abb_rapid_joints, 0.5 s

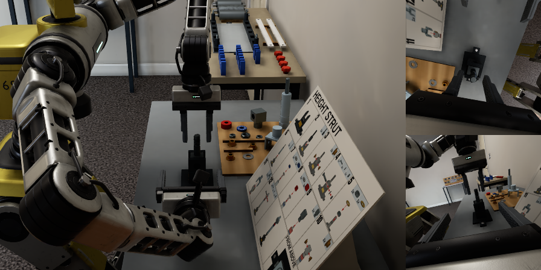R joints 57 73 -102 108 5 56 -137, 308 -149 106, 1 100 0, 100 -1 0, 110. L joints 112 15 -114 117 -79 59 4, 323 -4 126, 0 -11 -99, -100 1 0, 45. Torso joints 335. Base. Camera 308 -1038 669, 3 89 -46, 100 -3 0
T_ROB_R: MoveAbsJ [57.0,73.2,-102.2,107.6,4.6,55.8,-137.2], vmax, fine, tool0;
T_ROB_R: g_MoveTo 110.0;
T_ROB_L: MoveAbsJ [111.9,15.2,-114.0,116.8,-78.5,58.9,3.9], vmax, fine, tool0;
T_ROB_L: g_MoveTo 44.8;
Set_torso [335.0];
Set_base [0.0,0.0,0.0];

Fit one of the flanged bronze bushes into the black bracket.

T_ROB_R: MoveAbsJ [57.0,73.2,-102.2,107.7,4.6,55.7,-137.1], vmax, fine, tool0;
T_ROB_L: MoveAbsJ [113.5,20.5,-115.1,113.4,-74.8,63.3,-6.0], vmax, fine, tool0;
T_ROB_L: g_MoveTo 27.8;
